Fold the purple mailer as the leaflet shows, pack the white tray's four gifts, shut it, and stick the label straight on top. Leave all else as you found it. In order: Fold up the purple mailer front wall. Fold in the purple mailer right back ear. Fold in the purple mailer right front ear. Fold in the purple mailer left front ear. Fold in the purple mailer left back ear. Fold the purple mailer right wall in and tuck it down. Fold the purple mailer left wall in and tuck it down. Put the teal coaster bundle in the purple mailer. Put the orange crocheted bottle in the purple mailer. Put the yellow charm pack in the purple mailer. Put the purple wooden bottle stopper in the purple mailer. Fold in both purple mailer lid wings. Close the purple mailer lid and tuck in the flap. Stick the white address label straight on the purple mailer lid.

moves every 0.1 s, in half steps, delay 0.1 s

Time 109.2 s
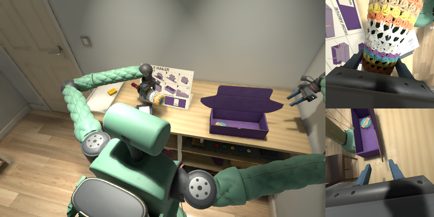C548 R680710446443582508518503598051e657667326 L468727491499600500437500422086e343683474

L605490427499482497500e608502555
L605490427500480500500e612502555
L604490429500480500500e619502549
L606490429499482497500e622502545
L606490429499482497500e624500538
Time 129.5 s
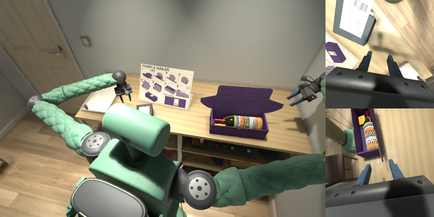C548 R680710446443582508518503598051e657667327 L412730487501600500406501467044e298683431

L346500532499488502500
L352500528499488502500
L352502528502486501500
L346502528502486501500e466498418
L348500527502486501500e474504429
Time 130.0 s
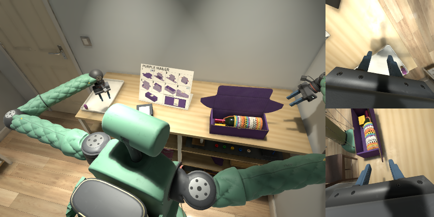C548 R680710446443582508518503598051e657668327 L372731495501600500410500456044e285681403

L350500527499486502500e481500440
L350502527499486502500e484500450
L357502526500486500500
L369500523502488501500
L414500514501492503500
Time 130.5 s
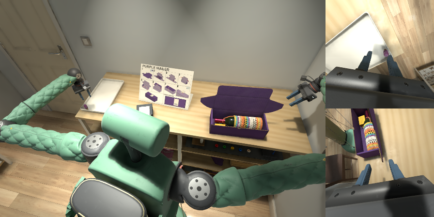C548 R680710446443582508518503598051e657667327 L334732502501600500416501445044e280681387

L461498507
L490496503
hold
hold
hold
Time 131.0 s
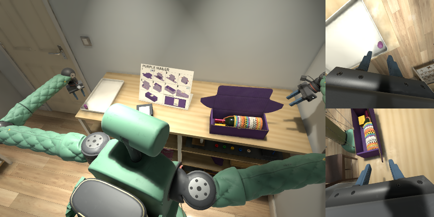C548 R680710446443582508518503598051e657667327 L329732503500600500417500444044e280680386

hold
hold
hold
L503498499
hold
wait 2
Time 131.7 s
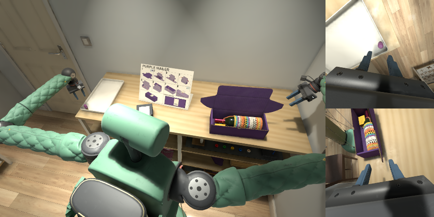C548 R680710446443582508518503598051e657667327 L329732503500600500417500444044e280680386

L500538494
L501582492e500504506
L500598494e502506511
L499590496501500498500e504500514
L499570497e504500518
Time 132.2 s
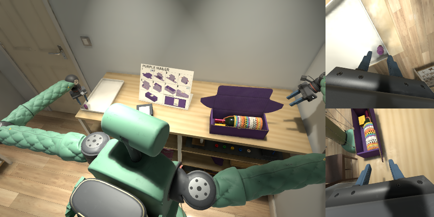C548 R680710446443582508518503598051e657668327 L329750502500600500417500444044e280680386

L501548498e504502518
L503520499
L499506496
hold
L501496498500500500495
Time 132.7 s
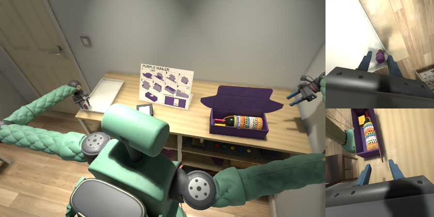C548 R680710446443582508518503598051e657667327 L329757502500600500417500444044e280680387

L501496498
L501496498500500500495
L501496498500500500495
hold
L501496498500500500495
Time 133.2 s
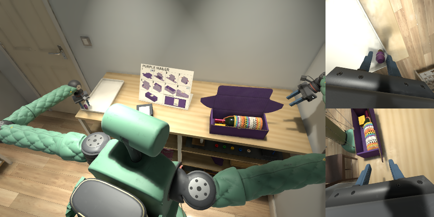C548 R680710446443582508518503598051e657667327 L330757502500600500417500444035e280680387

L499496497500500500495
hold
L501498498502500501495
hold
L501496498500500500495
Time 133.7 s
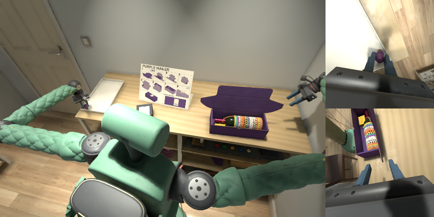C548 R680710446443582508518503598051e657667327 L330757502500600500417500444025e280680387

hold
L499494497500500500495
L499484497500500500504
L501468498
L501450498
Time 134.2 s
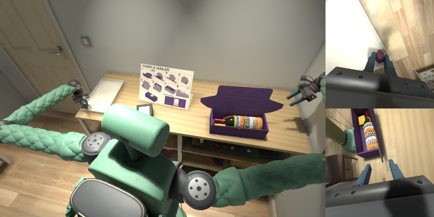C548 R680710446443582508518503598051e657667327 L329754502500600500417500444024e280680387

L501440496
L501432498e499506502
L501434498
L501456498
L501482498
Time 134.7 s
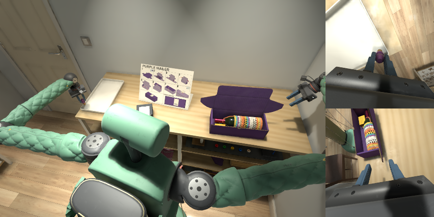C548 R680710446443582508518503598051e657668327 L329740502500600500417500444024e280680385

hold
hold
hold
hold
L539450491
L583410483502504501500
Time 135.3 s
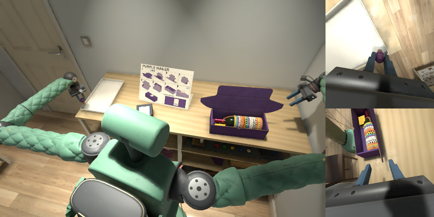C548 R680710446443582508518503598051e657668327 L332737502500600500417500444024e280680386

L622422473502512501500e512508551
L645462469500518500500
L653490470498520499500
L653498470498522499500
L655498470499522497500
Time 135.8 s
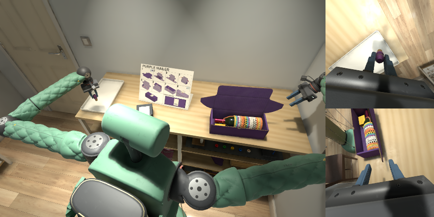C548 R680710446443582508518503598051e657667327 L368726495499600500410499457024e284681401

L653498470501522498500
L654498468501522498500
L654498466500522500500
L655498464498520499500
Re498504516 L653498463499518497500e583504629
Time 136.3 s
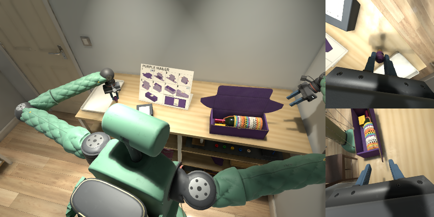C548 R680710446443582508518503598051e657667327 L409726487499600500403499475024e297683429

L652498461501518498500e592500628
L649496457501516498500e603500628
L648498455498514499500e614504628
L648496453500514500500e628504624
L648498453501514498500e639504617
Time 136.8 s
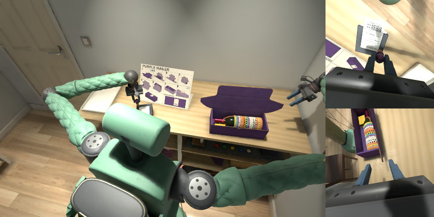C548 R680710446443582508518503598051e657668327 L449726477499600500401499489024e324683461

L646498454501512498500e646504607
L648496453499512497500e658504599
L648496453499514497500e664502588
L644498454501514498500e667502574
L646498454501514498500e673504564
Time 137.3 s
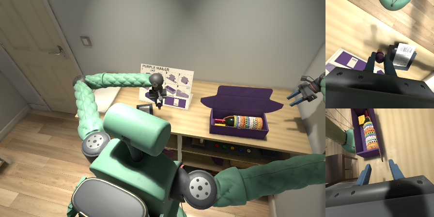C548 R680710446443582508518503598051e657667326 L488726465500600500400500501024e364682485

L643498455500512500500e673506551
L643498455500512500500e671504538
L646496454501510498500e673504526
L648496453501510498500e671504514
L645496456501508498500e667500502
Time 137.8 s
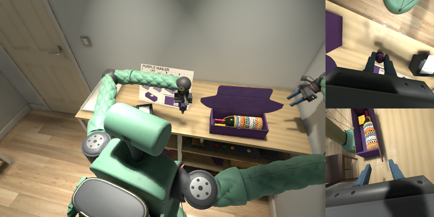C548 R680710446443582508518503598051e657667326 L528726453499600500401499511024e409682494

L646498459501506498500e667502491
L646496459501504498500e661504483
L644498458501504498500e654504472
Re497508527 L647498457501504498500e656504462
L646498461501504498500e650502454
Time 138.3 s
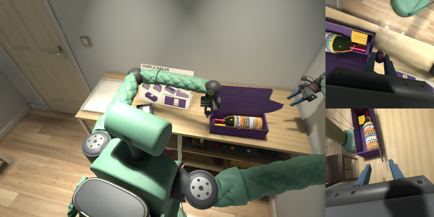C548 R680711446443582507518503598051e657668326 L567727442499600500401499516024e450681488

L650494460
L639506460501502498500
L597532473
L556564486499502496500
L517586500
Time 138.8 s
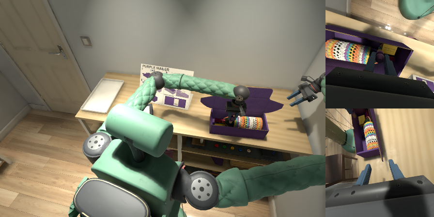C548 R680710446443582508518503598051e657667326 L597734433499600500402499518024e478683477

L501590503
L496582501
L498570499
L498556499
L498538499502500501512
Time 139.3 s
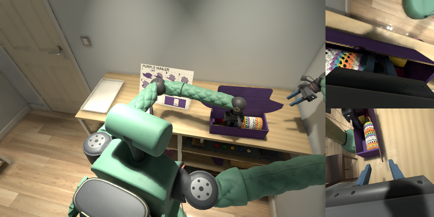C548 R680710446443582508518503598051e657667326 L598755433500600500402500518024e478694476

L496518499
L496504499500500500500
hold
hold
hold
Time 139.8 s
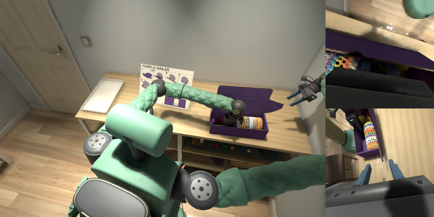C548 R680710446443582508518503598051e657667326 L598757433500600500402500518036e479695476

hold
hold
L496496501
L494496500
hold
hold
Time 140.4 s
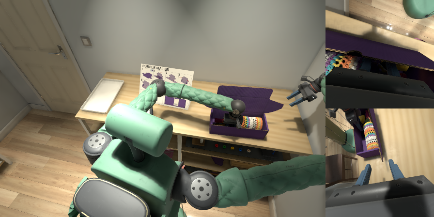C548 R680710446443582508518503598051e657667326 L597757434500600500402500518036e478695476

hold
L496474499
L496446499
L498414499
L496396499500498500500
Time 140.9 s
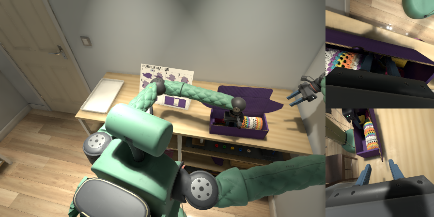C548 R680710446443582508518503598051e657667326 L597748434500600500402500518036e478690477

L484388503498490499500
L466390511495478496504
L436410524492458493500
L412430532486440491507
L399438540484428490500
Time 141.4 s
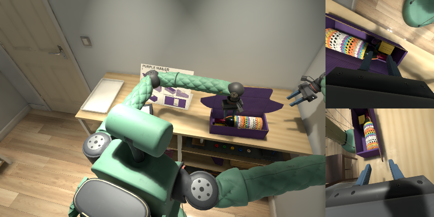C548 R680710446443582508518503598051e657667326 L586723438505600495401505490043e464680483

L397440540483426490503
L399442538484428492500
L402442537484428492503
L402442542484426490500
L411446547484428490500
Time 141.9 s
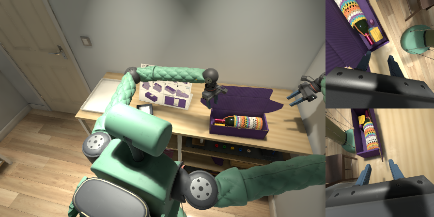C548 R680710446443582508518503598051e657667326 L560708449520597489429507430049e431679492

L442458560484430492500
L478470575484432492500
R501498498502500501500 L513488577487444493500
R503498499504502499500 L532498571491456495500
L527502548495474496500
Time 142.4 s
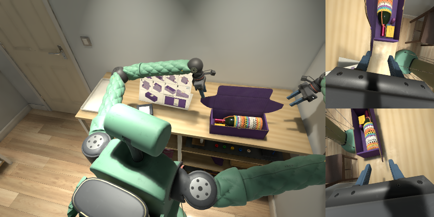C548 R681710446443582509518502598051e657668325 L556703467532594492476499403049e418679493

L511498523499488497500
L499496504501496498500
hold
hold
L498498499
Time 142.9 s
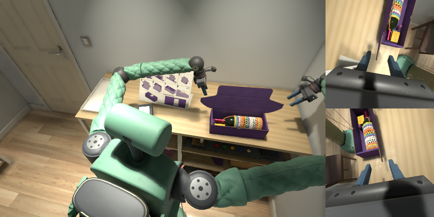C548 R680710446444582510519501598051e657668325 L558703470534594493482499402049e418680493

hold
hold
hold
R494494498
hold
hold
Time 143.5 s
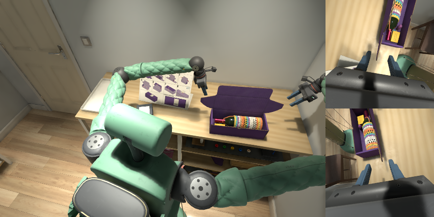C548 R680710446444582510519501598051e657668325 L558703470533594493482499402049e418680493

hold
R497496501 L497498501
R496500501500500500496 L501502503498500499495
R480522503 L509526499
R463546504 L517554493
R456558505500500500496 L522568491
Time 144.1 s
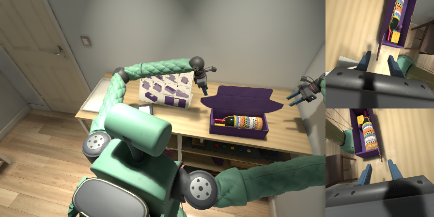C548 R678713447444582510519501598047e657670324 L560707470534594492482498402044e420683493

R457552506e501518515 L522562493500500500496
R467538503500500500496e500510519 L515546495
R474524501 L508530496502500501496
R485510499500500500496 L501514496
L499502497501500498496
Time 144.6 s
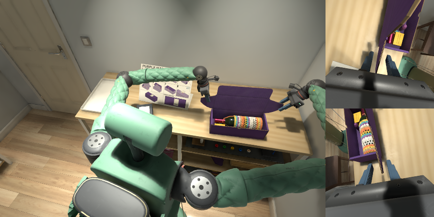C548 R670725448443582509519502598034e658672322 L564720469533594493482499402036e423689493

R499496497500500500496
L498496499500500500496
R496496499500500500496
L499496497500500500496
R496496499500500500496
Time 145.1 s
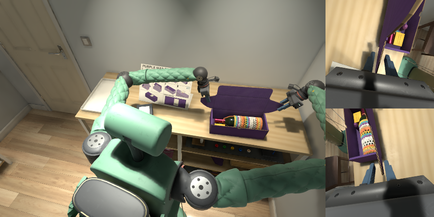C548 R670725448443582509519502598027e658672322 L565720469533594493482499402024e423689493

L496498499500500500496
R498496499500500500496
L496496499500500500496
R496496499500500500496
L498496499501500498496
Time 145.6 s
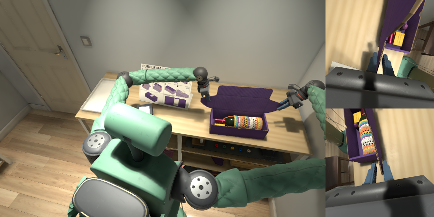C548 R670725448443582509519502598014e658672323 L564720469533594492482499402016e423689493

R497494497501500498496
L496498499500500500497
R498496499500500500497
L498496499500500500497
R496496499500500500497 L498496499
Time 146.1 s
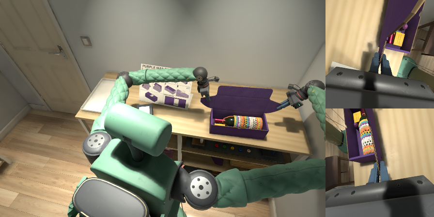C548 R670725448443582509519502598005e658672323 L564720469533594493482499402003e423689493

hold
hold
L498496499500500500497
hold
R496496499500498500506
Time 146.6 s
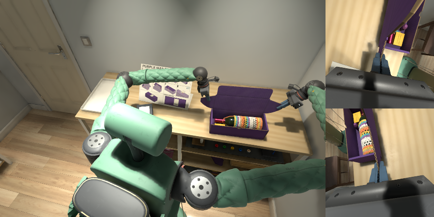C548 R670725448443582510519501598002e658672322 L564720469533594492481498402002e423689493

L499496497500500500506
hold
hold
hold
hold
R493494491500514500500 L498496493500484500500
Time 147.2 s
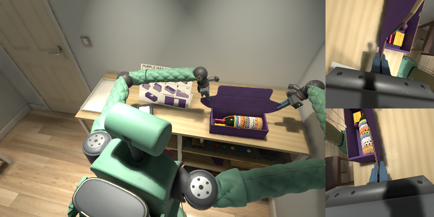C548 R670725448443582510519501598003e658672322 L564720469533594492481498402003e423689493

R489494483500530500500 L500496489500470500500
R485494478500538500500 L501496485500464500500
R485494478500536500500 L501496485500462500500
R483494481500534500500 L501496485500462500500
R483494483498534499500 L502496488500464500500
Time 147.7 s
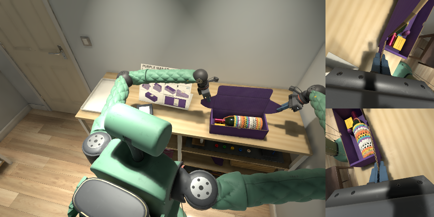C548 R668725444449582525545501589003e659674307 L564720466534594502509499400003e424687493

R483494481497536501500 L502496488500464500500
R481494481500536500500e498498463 L501496485500462500500
R481494483500536500500e498500465 L503496486499462502500
R479494486500536500500 L504496489499462502500
R477494488500534500500 L506496489499464502500
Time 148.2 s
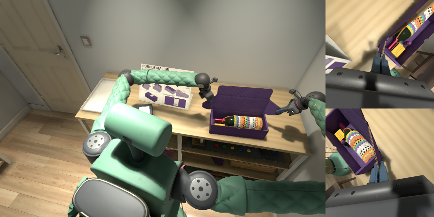C548 R665725440460583540572501570003e658675293 L565720463531594513541499409003e429684493

R477496488500534500500 L506496489500464500500
R477496488500534500500 L506496489500464500500
R477496488500536500500 L506496489500462500500
R477496488500536500500 L506496489499462502500
R477496488500536500500 L506496489499464502500
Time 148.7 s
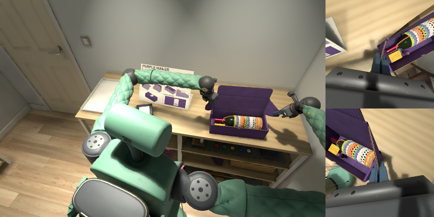C548 R661725437476583551591501542003e656677282 L567720461525594522569499427003e436682492

R476496491502534501500 L507496492500464500500
R476496496502534501500 L509496493500462500500
R475496498502536501500 L508496494500462500500
R475496499502536501500 L510498495500462500500
R475496499502536501500 L510498495500462500500e542494489
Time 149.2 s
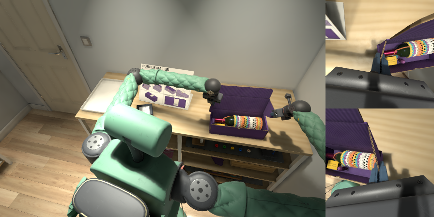C548 R656725435494583556599500510003e655678278 L570720459516594529589499454003e445681490

R475496499502536501500e502490511 L510498495502464501500e545494486
R475496499502534501500 L508498494502464501500e540496489
R475498498503534499500 L509498493503464499500e538480488
R479502493509528499500 L504500489510470497500e534456487
R481508487518520498500 L502504484518478496500e534460487
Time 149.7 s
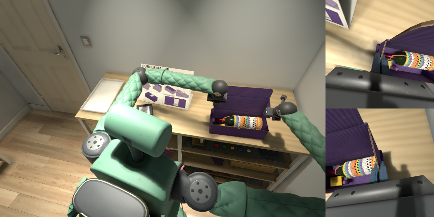C548 R650725435513581557598500478003e655677277 L572720458506594534599500484003e454674487

R487514483527510497500 L497508480528488493500e530472487
R492518482532502494500 L494512476532498492500e530480487
R495522483534498493500 L494514476534502493500e531458484
R497524484532496492500 L492516480534504495500e538440477
R500526487532494492500 L492518482535508498500e538452477
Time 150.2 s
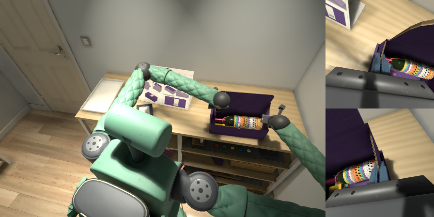C548 R648730432520562576596503473003e651684263 L572723452508580559599497490003e461661483

R502526488529490491500 L491518484530510498523e537476479
R501518492517492493500 L493512491519506500500
R499508497 L494504498506502500500
L496498501
L496492494498500499509e508496496
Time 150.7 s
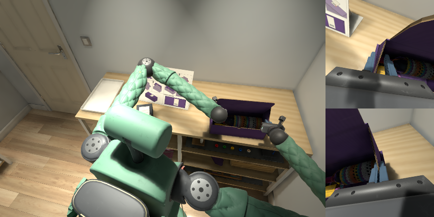C548 R649733430519546587598502478003e649686258 L571727450513568572599498485026e464657481

L493466466e521446478
L488438438500500500507e531406460
L491416429e529400455
L499406438500500500504e523394449
L508400460e512406453
